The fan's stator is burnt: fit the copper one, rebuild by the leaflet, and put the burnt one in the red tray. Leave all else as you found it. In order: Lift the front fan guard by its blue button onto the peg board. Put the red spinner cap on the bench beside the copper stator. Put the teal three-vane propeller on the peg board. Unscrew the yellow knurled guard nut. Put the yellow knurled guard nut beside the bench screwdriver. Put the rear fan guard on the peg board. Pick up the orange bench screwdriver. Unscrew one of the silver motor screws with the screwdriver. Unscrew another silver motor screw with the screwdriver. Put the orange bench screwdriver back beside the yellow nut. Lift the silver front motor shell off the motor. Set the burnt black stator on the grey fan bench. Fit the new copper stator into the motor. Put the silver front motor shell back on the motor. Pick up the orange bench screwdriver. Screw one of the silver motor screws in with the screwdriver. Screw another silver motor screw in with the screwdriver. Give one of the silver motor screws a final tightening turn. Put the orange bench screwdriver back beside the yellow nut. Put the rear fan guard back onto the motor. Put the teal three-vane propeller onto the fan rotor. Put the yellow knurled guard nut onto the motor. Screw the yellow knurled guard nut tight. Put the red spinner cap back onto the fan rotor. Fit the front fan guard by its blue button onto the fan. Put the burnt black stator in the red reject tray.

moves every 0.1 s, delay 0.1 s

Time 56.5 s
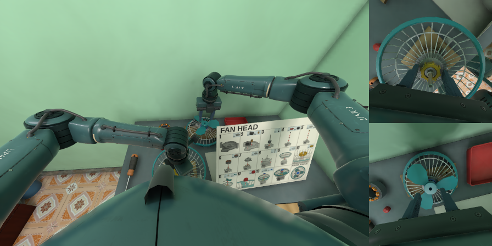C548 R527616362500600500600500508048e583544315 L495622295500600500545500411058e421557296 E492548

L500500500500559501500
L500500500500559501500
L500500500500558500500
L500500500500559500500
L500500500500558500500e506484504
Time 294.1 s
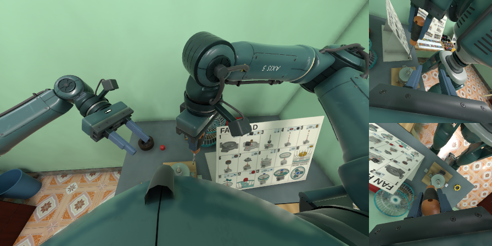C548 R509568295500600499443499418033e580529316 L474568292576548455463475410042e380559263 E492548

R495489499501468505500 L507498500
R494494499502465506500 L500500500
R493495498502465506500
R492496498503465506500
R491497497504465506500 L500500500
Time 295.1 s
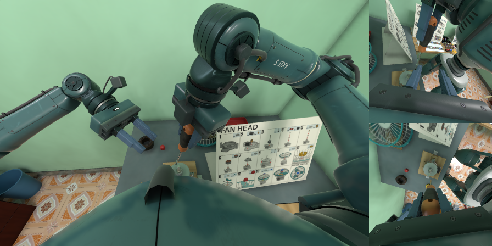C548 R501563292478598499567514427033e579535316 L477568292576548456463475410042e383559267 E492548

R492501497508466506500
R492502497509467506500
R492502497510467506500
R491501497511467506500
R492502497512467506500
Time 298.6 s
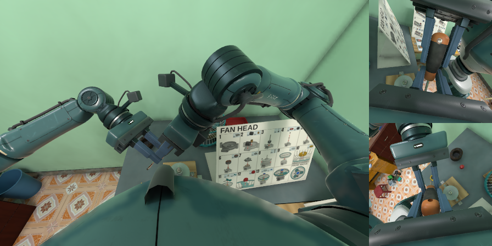C548 R488565287448586499537523590033e579550315 L486573286576548456463475410026e385563268 E492548

hold
hold
hold
R505492499
R512479500
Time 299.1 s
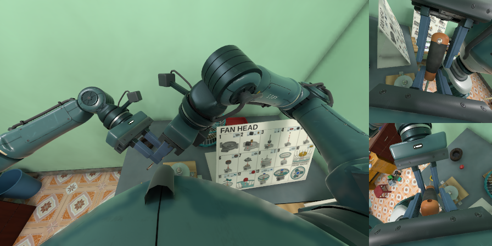C548 R488565287448586499537524590046e579550315 L486573286576548456463475410026e385563268 E492548

R518469500
R521465500
R517472500
R508487500
R502497500
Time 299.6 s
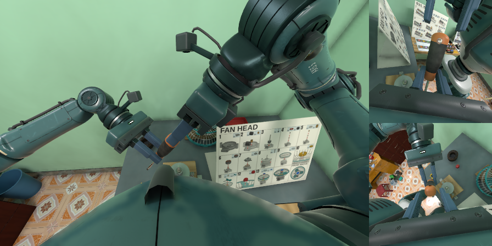C548 R497550288448586499537523590046e585541314 L486573286576548456463475410026e385563268 E492548

hold
hold
Re508491498
Re514478495
Re519469491
R500500500e518469490
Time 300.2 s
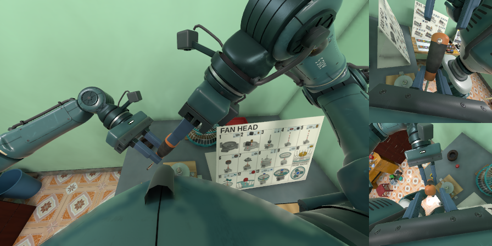C548 R497550287449586499537523590046e590533312 L486574286576548456463475410026e385564268 E492548

Re515471489
Re514470488
Re512471487
Re510471486
Re509471485
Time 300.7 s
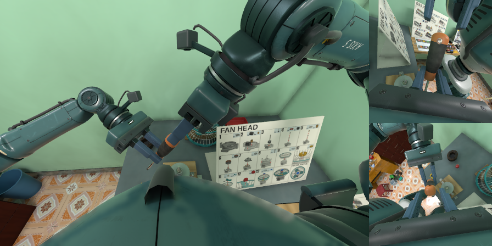C548 R497550288449586499537523590046e596519307 L486573286576548456463475410026e385563268 E492548

Re507472485
Re505477487
hold
hold
hold
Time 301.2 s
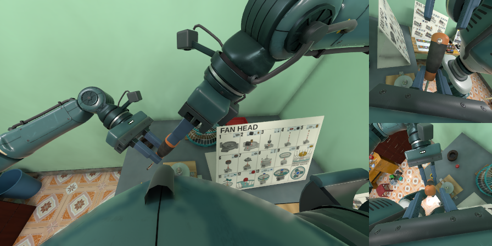C548 R497550288449586499537523590046e599507300 L486573286576548456463475410026e385563268 E492548

R502510512498504496480 L489514503495494511500e493490497
R503520524495509492500 L477528507490488522500
R503528533494512488500 L472534509489484526500
R503532537494514487500e482501512 L471536509489482526500
R504533539495515486500 L470536509490480526500
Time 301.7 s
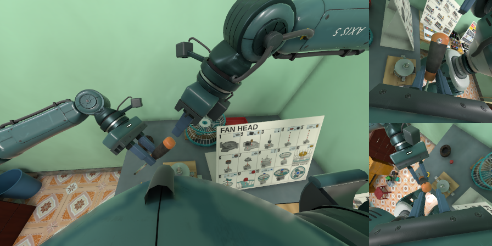C548 R498559299460592499552524582026e594508305 L477585289566564462492455411026e381557265 E492548

R505532540496516486500 L470535509492479526500
R505532540497516486500 L470535510493477525500
R505532539498516486500 L470534510494476524500
R504532539498516486500e472503512 L470534509496475524500
R504531539499516487500 L470534509497474523500
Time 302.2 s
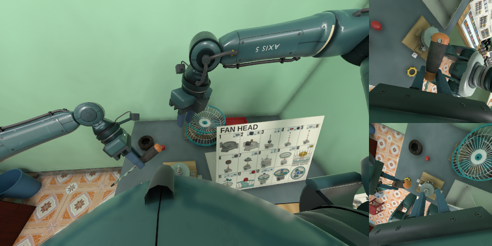C548 R500577320486599500579511561026e580511312 L460605294544586474551453428026e377554261 E492548

R505531539501516487500 L470534509499473521500
R505531539501516486500 L470533509500472520500
R505531540502517486500 L471534509502471519500
R504531540503517487500 L473535509503471519500e501504500
R504531539504516487500 L478538507505471517500
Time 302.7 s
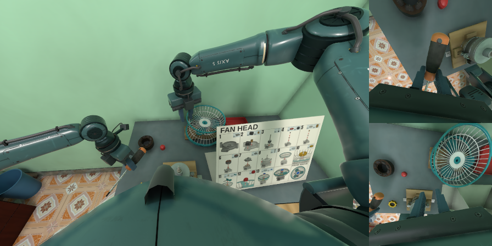C548 R502594342512599501594488533026e561519318 L444624299517598490593481468026e377556259 E492548

R504530538505515487500 L484539506507473515500
R503526534505513488500 L491537503504483509500
R502520527504511491500 L498531501501494503500
R501512516503506495500 L500521500
L500512500
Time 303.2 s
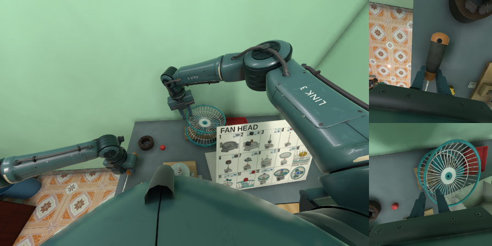C548 R504609360533594502594467508026e543531318 L438644301500600499600500499026e381564260 E492548

L500505499
R500500500500500500500
hold
L501502500500500500500
hold
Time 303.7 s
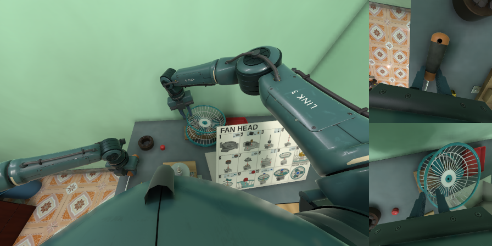C548 R504609361533594502594466507026e543531318 L438645301500600500600500499026e381564260 E492548

hold
L500500500
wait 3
L500500500500500500516
hold
hold
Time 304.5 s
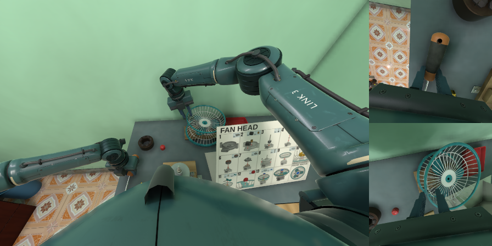C548 R504609360533594502594467507026e543531318 L438645301500600500600500499029e381564260 E492548

hold
hold
R500508499 L500492500
R499517499 L500482500
R499519499 L496473499
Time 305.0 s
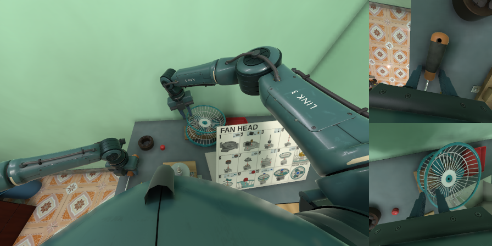C548 R504611360533594502594466507026e542533318 L438643301500600500600500499042e380563260 E492548

R500516500 L490469498
R500510500 L478481496
L466501493
L463512492
L466514493
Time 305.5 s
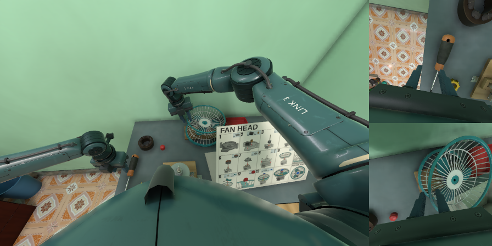C548 R504617360533594502594467507026e541536318 L428634299500600500600500499042e374557252 E492548

L479510496
L493504499
hold
L500500500
R500500500500500500474
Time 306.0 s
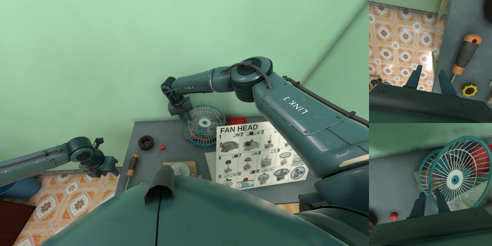C548 R504617360533594502594467507026e541536318 L419638297500600500600500499042e372555246 E492548

hold
hold
hold
hold
hold
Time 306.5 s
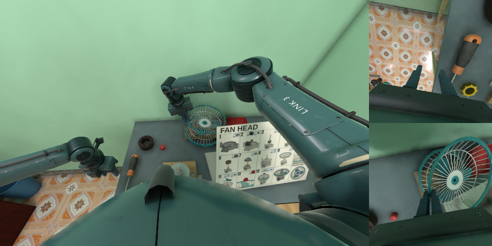C548 R504617360533594502594467507006e541536318 L419638297500600500600500499042e372555246 E492548

R500499500
R500490500
R500478500500501500500
R500465499500507501500
R499455498501514502500
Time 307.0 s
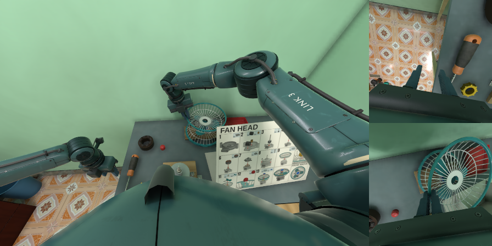C548 R504608360532595501595468503006e543531318 L419638297500600500600500499042e372555246 E492548

R489456493501518502500
R477463487500520501500
R465478481500520501500
R459492476500520501500
R461499469500520501500
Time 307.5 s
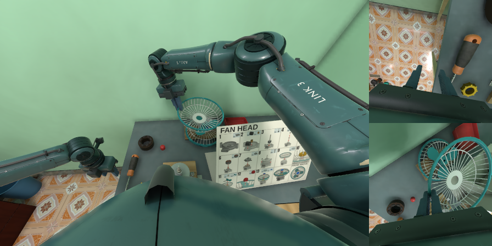C548 R492592353528596491591471471006e539524317 L419638297500600500600500499042e372555246 E492548

R466500462500521501500e485496495
R477500455499521500500
R489500451499520499500
R499501450499520499500
R506504450498521499500
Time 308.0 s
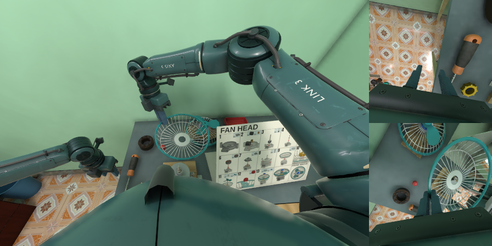C548 R479592330523595481573470439006e534522315 L419638297500600500600500499042e372555246 E492548

R506512460498519499500
R504520474498515499500e507505503
R502517486498509499500e502503501
Re500501500
hold
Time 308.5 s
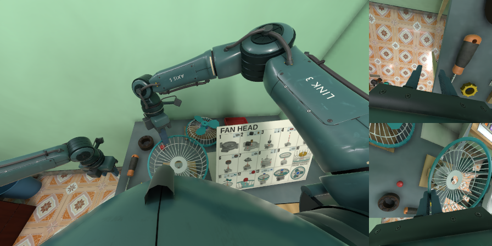C548 R481599314519594473553467422006e541521317 L419638297500600500600500499042e372555246 E492548

hold
hold
R501508501498501500500
R502517501497501500500
R501523500
R500526499
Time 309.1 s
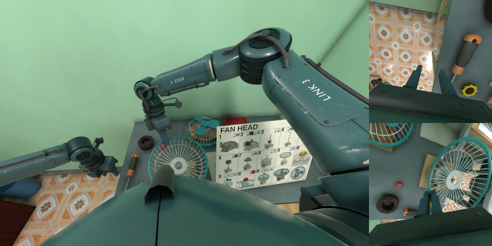C548 R482602314518594470553465422006e541524317 L419638297500600500600500499042e372555246 E492548

R500520500
R501513500
R501510500
R500508500
R499507500
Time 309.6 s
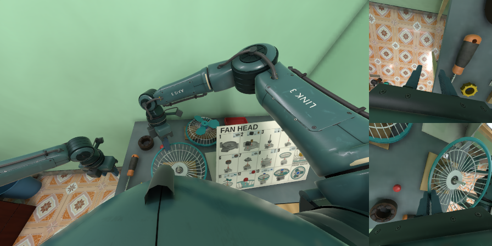C548 R482613314518594470553465423006e539530317 L419638297500600500600500499042e371555246 E492548

R500507500
R500508500
R500507500
R500504500
hold
